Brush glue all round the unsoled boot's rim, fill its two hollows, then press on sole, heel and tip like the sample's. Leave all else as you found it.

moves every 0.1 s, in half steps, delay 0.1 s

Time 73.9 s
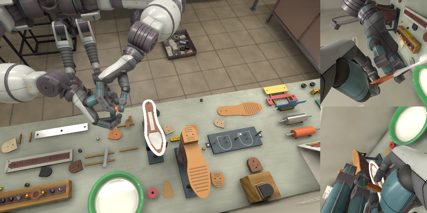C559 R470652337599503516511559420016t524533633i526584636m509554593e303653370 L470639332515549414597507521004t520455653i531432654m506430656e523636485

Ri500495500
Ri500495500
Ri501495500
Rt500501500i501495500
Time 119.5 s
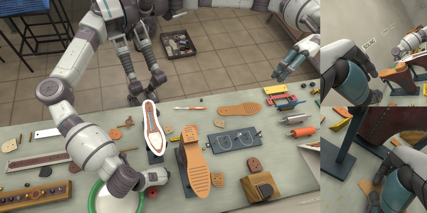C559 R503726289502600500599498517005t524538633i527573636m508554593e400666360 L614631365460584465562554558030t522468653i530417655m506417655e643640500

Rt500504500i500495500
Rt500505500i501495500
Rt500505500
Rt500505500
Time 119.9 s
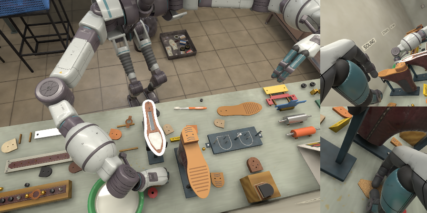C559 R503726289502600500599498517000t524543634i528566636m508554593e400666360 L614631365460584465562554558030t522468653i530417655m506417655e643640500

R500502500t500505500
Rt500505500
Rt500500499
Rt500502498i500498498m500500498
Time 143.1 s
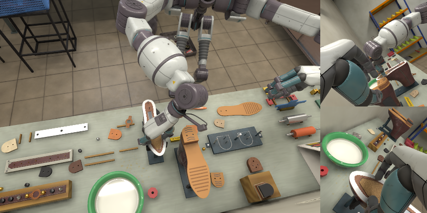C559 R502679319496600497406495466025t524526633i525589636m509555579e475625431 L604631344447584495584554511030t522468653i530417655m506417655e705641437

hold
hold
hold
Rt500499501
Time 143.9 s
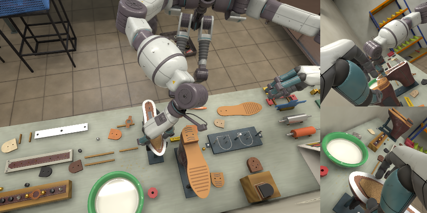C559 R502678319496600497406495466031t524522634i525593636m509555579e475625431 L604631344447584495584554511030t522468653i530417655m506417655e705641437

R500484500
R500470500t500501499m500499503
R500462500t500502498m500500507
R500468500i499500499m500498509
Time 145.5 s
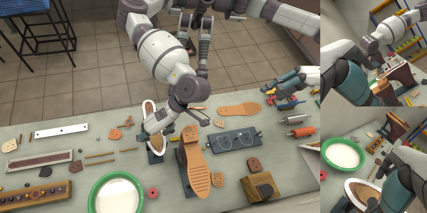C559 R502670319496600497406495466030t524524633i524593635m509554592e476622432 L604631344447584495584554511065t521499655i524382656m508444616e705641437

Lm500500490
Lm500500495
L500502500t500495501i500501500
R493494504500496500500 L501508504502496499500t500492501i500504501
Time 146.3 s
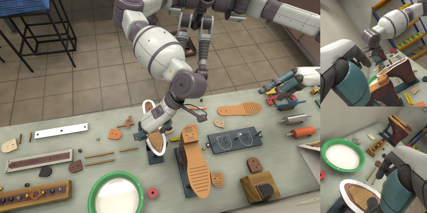C559 R498667321496600498409495459030t524524633i524593635m509554592e470620435 L604635346449586492584552517069t522501653i522379655m508446593e709641440

R426456539500464497500e404486569 L508562530504468489500t499490500i499510500
R421458543500462497500e403490575 L508568530504466489500t500490496i500510500
R423458545502462499500 L506568532504466489500t501492494i500510494
R423458545502462499500 L508566530505464488500t500497496i501509490
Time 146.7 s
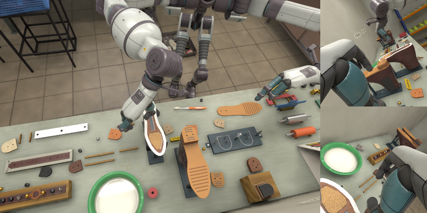C559 R485659328497600497420496440030t524524633i524593635m509554592e451617449 L606646350457589484582545535052t521490653i521391655m508446593e719641451

R424456546500460497500 L508568530507464489500t500498496i500503494e528486542
R424458546500460497500 L508568530507466489500t500499497i500501496e523486536
R427454547502462499500 L508568530508466488500t500497497i500501500e514486525
R428454545502462499500e446526560 L509568529509464489500t500494498i500505499m500500497
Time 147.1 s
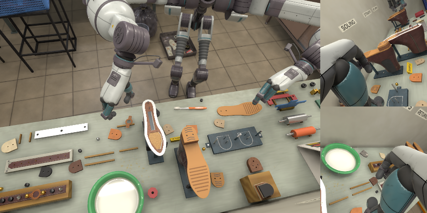C559 R469650338498600498441497420030t524524633i524593635m509554592e434618465 L608661357469593479573537557040t522484647i522401647m508446593e725639460

R428454545503462497500e452532551 L508568528509464489500t500499498i500500499m500500499
R424456546503462497500e459520551 L508568528511464491500m500500501
R425458545502464499500 L508568528511464491500
R434464540500468500500 L509566529509464492500m500500501
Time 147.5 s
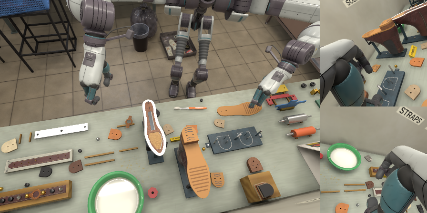C559 R451639349500600499469499405030t524524633i524593635m509554592e423623477 L610678364483596479556526579036t522481644i522403645m508446592e727637463

R445472534501472502500 L509566529510464494500t500501500
R460484524503478500500 L511568528512466492500
R473492515502486499500 L509568526513466494500
R487498506 L508570528513464494500
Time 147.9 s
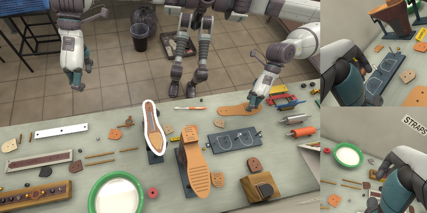C559 R439633357500600500490500400030t524524633i524593635m509554592e418625484 L613692370492598484534518592038t522482643i522402645m508446593e726640462

L508568528512464495500e482504473
L509568526513466497500e478502471
L509566526513466497500e481504472
L507560523512470498500
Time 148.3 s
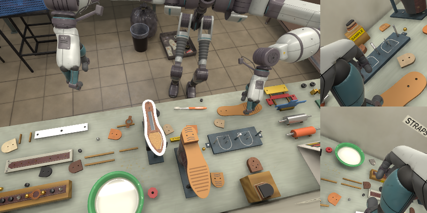C559 R437633358500600500493500400030t524524633i524593635m509554592e418626485 L615705376497600490512510599038t522482643i522402645m508446593e723642457

L506550516509474498500
L503538510509482498500
L502524506506488498500
L501512504
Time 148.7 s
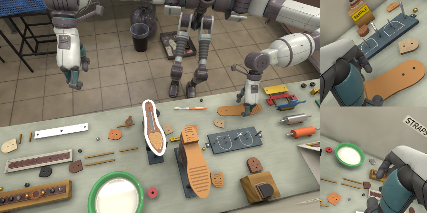C559 R437633358500600500493500400030t524524633i524593635m509554592e418626485 L616718381499600499490501599038t522482643i522402645m508446593e720644452

hold
L500500500
hold
hold
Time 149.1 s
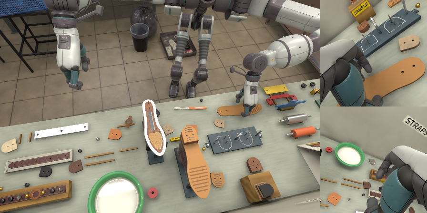C559 R437633358500600500493500400030t524524633i524593635m509554592e418626485 L616719381500600500487500599038t522482643i522402645m508446593e719645451

L500504500
L500508500
L502512499
L500512497
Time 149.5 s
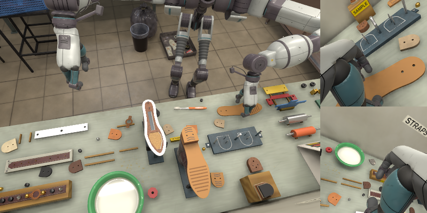C559 R437633358500600500493500400030t524524633i524593635m509554592e418626485 L616720381500600500487500599038t522482643i522402645m508446593e719645451

L499512498
L500512500
L500512500
L500512500e503498500
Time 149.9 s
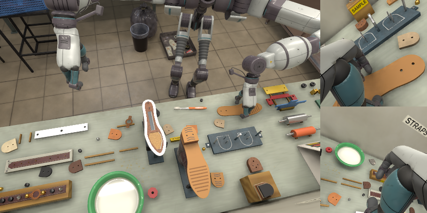C559 R437633358500600500493500400030t524524633i524593635m509554592e418626485 L616723381500600500487500599038t522482643i522402645m508446593e719646450

L500510500
L500500500
hold
hold
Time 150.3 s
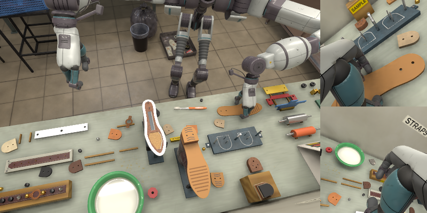C559 R437633358500600500493500400030t524524633i524593635m509554592e418626485 L616724381500600500487500599038t522482643i522402645m508446593e719646450

hold
hold
hold
L500508500t501497495i501503495
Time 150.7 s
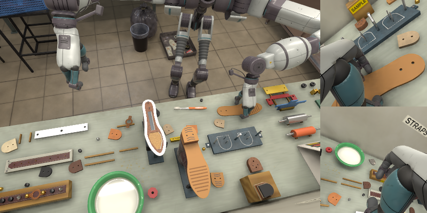C559 R437633358500600500493500400030t524524633i524593635m509554592e418626485 L616724381500600500487500599038t522482643i522402645m508446593e719646450

L500514500t502495492i502505492
Lt502495492i502505492
L500504500t500499502i500502502
L500502500t499498504i500504504m500500497
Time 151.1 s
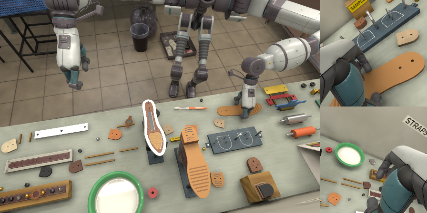C559 R437633358500600500493500400030t524524633i524593635m509554592e418626485 L616725381500600500487500599034t523479638i524404639m508446593e719647450

Lm500500496
Lm500500496
Li500504500m500500497
hold
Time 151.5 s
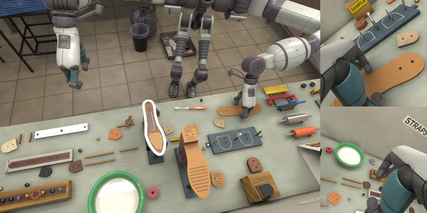C559 R437633358500600500493500400030t524524633i524593635m509554592e418626485 L616724381500600499487501599033t523478640i523404641m508446590e719646450

L501508502
L501506502500500500500
L501504502
L501502502
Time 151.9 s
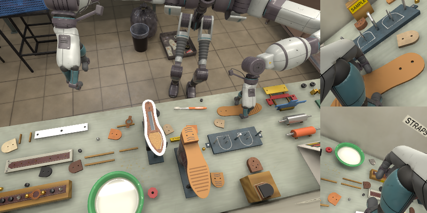C559 R437633358500600500493500400030t524524633i524593635m509554592e418626485 L616724381500600500487500599032t523478640i523405642m508446588e719646450

L500500500
L500496500t500498499i501504498m500500499
L500490500
L500484500t500497499
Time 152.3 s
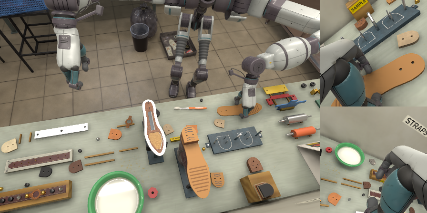C559 R437633358500600500493500400030t524524633i524593635m509554592e418626485 L616724381500600500487500599032t523478641i523406641m508446587e719646450

L500474500t500495498i500503499m500500499
L500466500i500504499m500500498
L500462500t500494499i500505499
L500462500t500493498i501506498m500500498
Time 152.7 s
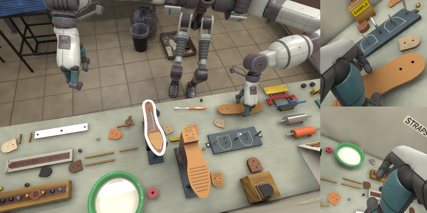C559 R437633358500600500493500400030t524524633i524593635m509554592e418626485 L616720381500600499487500599033t523479640i523406641m508446586e720645451

L500468500i501507498m500500498
L500480500t501492498i501508498
L500490500t501491498m500499498
hold
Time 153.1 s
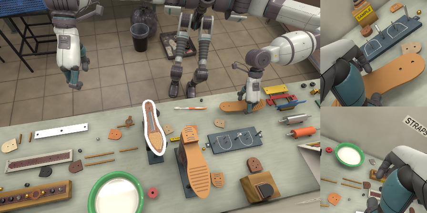C559 R437633358500600500493500400030t524524633i524593635m509554592e418626485 L616712381500600499487500599033t523479639i523405640m508446583e720643452

Lt500490498i501510498m500499498
hold
L497498500t500489497i501511497m500500498
L490492498
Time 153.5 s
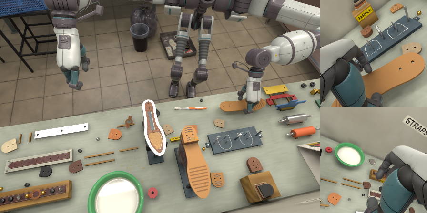C559 R437633358500600500493500400030t524524633i524593635m509554592e418626485 L616712381500600500487500599033t523479639i523406640m508444581e720643452

L480484496
L464472491500504500500e476480475
L447462487500508500500i502511497m500500499e466472466
L430454483500514500500e454466458
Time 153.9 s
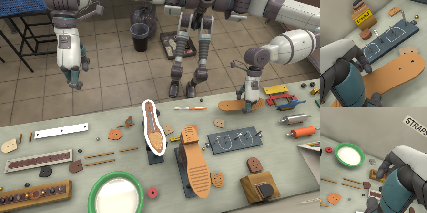C559 R437633358500600500493500400030t524524633i524593635m509554592e418626485 L612709380499600500488500599033t523479639i523406641m509445580e717641449

L419450482500520500500e445466455
L414444479500526500500e448470458
L412442477500530500500e448472460
L412446477500532500500e448470463
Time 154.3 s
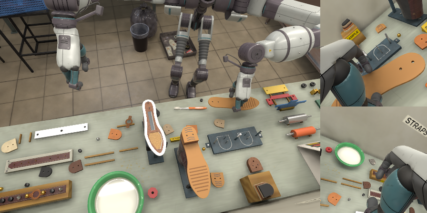C559 R437633358500600500493500400030t524524633i524593635m509554592e418626485 L595698376500600500502500600033t523478639i524405641m509445579e706634439

L413444475498534501500e447472466
L414444473498534501500e447472469
L414444473498534501500
L416442472498534501500
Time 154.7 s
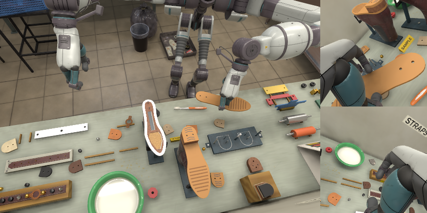C559 R437633358500600500493500400030t524524633i524593635m509554592e418626485 L579687371501600500524500597033t523478639i524405641m509445579e695627431

L417440468500534500500
L422442464500534500500e437484469
L422440461500534503500e438480474
L422440458500534503500
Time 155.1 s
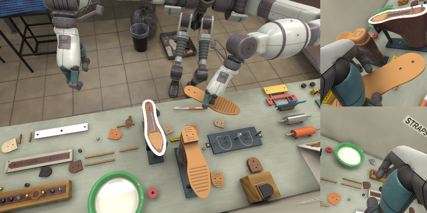C559 R437633358500600500493500400030t524524633i524593635m509554592e418626485 L559673364502600500550500586033t523478639i524405641m509445579e681623424

L424442454498534501500
L423452453498534501500
L419460451498534501500
L414472452498534501500e407506471
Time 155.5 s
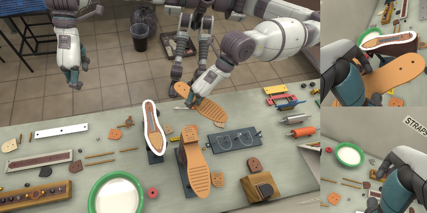C559 R437633358500600500493500400030t524524633i524593635m509554592e418626485 L544662355501600499569500573033t523478639i524405641m509445579e665622417

L410484453498534501500
L407496459497534500500
L404510464497534500500
L405524468498532501500e386532484
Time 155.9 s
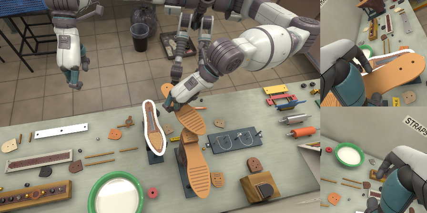C559 R437633358500600500493500400030t524524633i524593635m509554592e418626485 L523657344501600499587500550033t523478639i524405641m509445579e643625411

L411532473498532501500e392536490
L425534480496528501500e403536494
L440538485496524501500e419528498
L460530490498518501500
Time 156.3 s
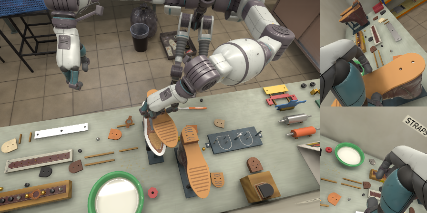C559 R437633358500600500493500400030t524524633i524593635m509554592e418626485 L504663338501600499596500528033t523478639i524405641m509445579e619633408

L479522494498510501500
L492510497498504501500
hold
hold
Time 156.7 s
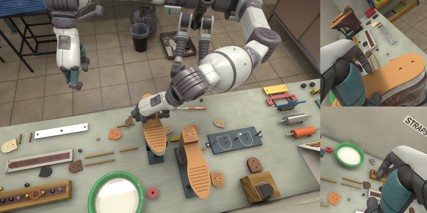C559 R437633358500600500493500400030t524524633i524593635m509554592e418626485 L498668336500600498598501519033t523478639i524405641m509445579e610637408

hold
L500502500
L500504500
L502508499500498500500
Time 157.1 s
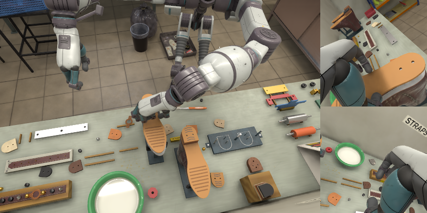C559 R437633358500600500493500400030t524524633i524593635m509554592e418626485 L498668336500600498598501519033t523478639i524405641m509445579e610637408

L503508497500496500500
L502510499
L500510500
L498510501
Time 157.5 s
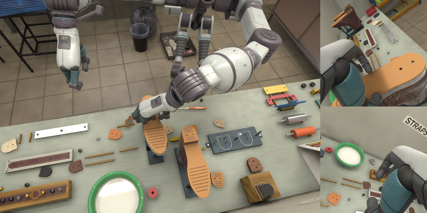C559 R437633358500600500493500400030t524524633i524593635m509554592e418626485 L499670336500600498598501521033t523478639i524405641m509445579e611638408

L500508500
L500508500
L500510500
L500510500
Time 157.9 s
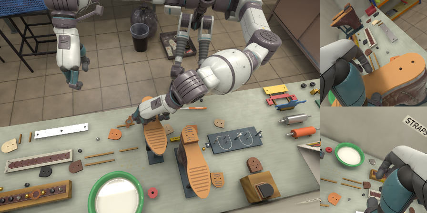C559 R437633358500600500493500400030t524524633i524593635m509554592e418626485 L498672336500600498598501521033t523478639i524405641m509445579e612639408

L500510500
L500508500
L500506500
L500500500t501489498i501511497
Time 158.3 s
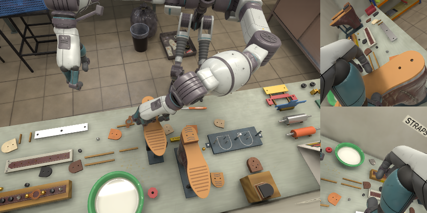C559 R437633358500600500493500400030t524524633i524593635m509554592e418626485 L498674336499600498598501521033t523479639i524405641m509445579e612640407

hold
hold
hold
hold
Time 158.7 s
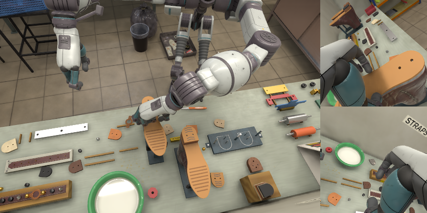C559 R437633358500600500493500400030t524524633i524593635m509554592e418626485 L498674336500600498598501521033t523479639i524406641m509445579e612640407

hold
Lt501493499i501507498
Lt500499500i500501500
Lt500501501i500499501
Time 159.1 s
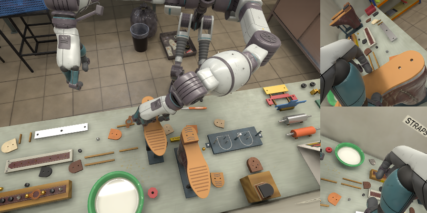C559 R437633358500600500493500400030t524524633i524593635m509554592e418626485 L498674336500600498598501521033t524479639i524406640m509445579e612640407

Li500499502
Lt499501502i499498503
Lt499501503i499498504
L500502500t498505508i499499506
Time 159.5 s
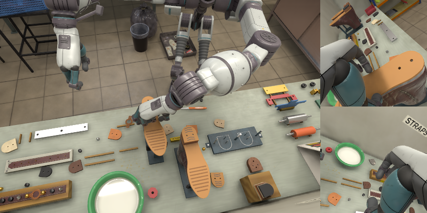C559 R437633358500600500493500400030t524524633i524593635m509554592e418626485 L498674336500600498598501521035t523479640i523405642m509445579e612640407

Lt498505508i499497507m500500501
Lt497504506i499497505
Lt500500502
Lt501500500i500500499m500501505
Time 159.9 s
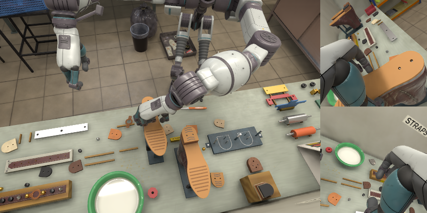C559 R437633358500600500493500400030t524524633i524593635m509554592e418626485 L498674336500600498598501521043t521485649i522400650m509445580e612640407

Lt501500499i500500499m500500507
Lm500500507
Lm500500505
L500498500m500501504
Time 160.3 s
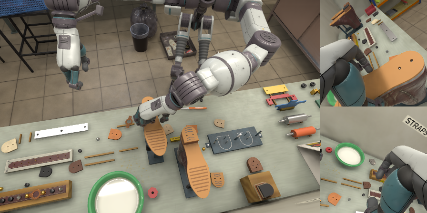C559 R437633358500600500493500400030t524524633i524593635m509554592e418626485 L498674336500600498598501521042t521485649i521400650m509445586e612640407

L500492500m500501504
L500484500m500500503
L500474500
L500472500m500500501
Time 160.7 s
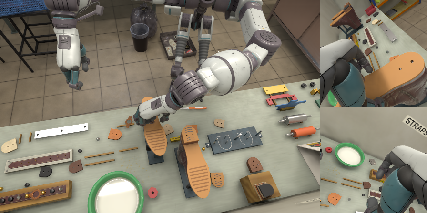C559 R437633358500600500493500400030t524524633i524593635m509554592e418626485 L498672336500600498598501521042t521485649i521399650m508446592e611639408

L498476501m500500501
L500486500
L500494500
hold
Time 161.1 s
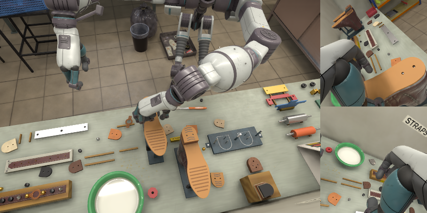C559 R437633358500600500493500400030t524524633i524593635m509554592e418626485 L498667336500600498598501521042t521485649i521399650m508446593e610637408

hold
Lt500499498i500500498
L501500502t501495491i501504492
L500500503t502495491i502504492
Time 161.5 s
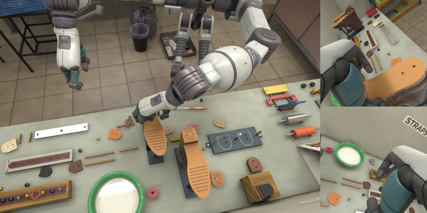C559 R437633358500600500493500400030t524524633i524593635m509554592e418626485 L498667336500600498598501521042t521485648i521400649m508446593e610637408

L499500508t502496492i502504492
L498500513503500500500t502496492i502504492
L499500514t501496494i501504494
L499500517t500496496i500504497
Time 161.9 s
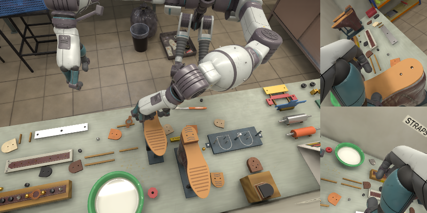C559 R437633358500600500493500400030t524524633i524593635m509554592e418626485 L498667338500600498598501521032t524478637i524406638m508446593e611637408

L498500520t500497499i500504500
L497500521502500499500i501505500
L497500518t500498500i501505500
L497500518503500500500t500497500i501505500
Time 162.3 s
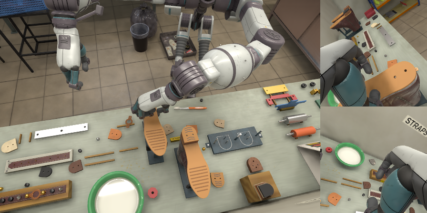C559 R437633358500600500493500400030t524524633i524593635m509554592e418626485 L498667341500600499598501521025t524474633i525411635m508446593e614637408

L499500517t500495500i500505500
L499500517i500505500
L497502515t500496500i500505500
L498506513t500497500i501505500
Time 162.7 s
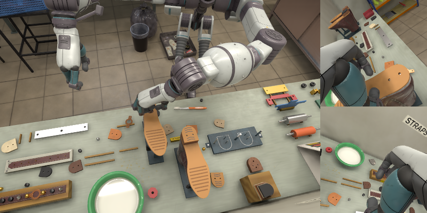C559 R437633358500600500493500400030t524524633i524593635m509554592e418626485 L497667345500600500598500521018t524470634i526417635m508446593e616637407

L499508508t500497500i501505500
L500510503t500497500i501505500
L500512500t500496500i500505500
L500512500t500496500i500505500
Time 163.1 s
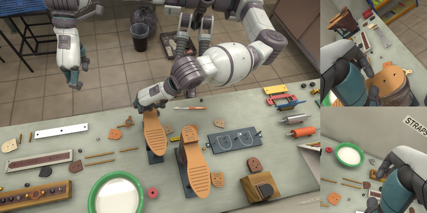C559 R437633358500600500493500400030t524524633i524593635m509554592e418626485 L497669347500600500598500521010t524465634i527424635m508446593e617638407

L500512500t500496500i501505500
L500512500t500496500i501505500
L500512500t500496500i501505500
L500510500t500495500i500505500
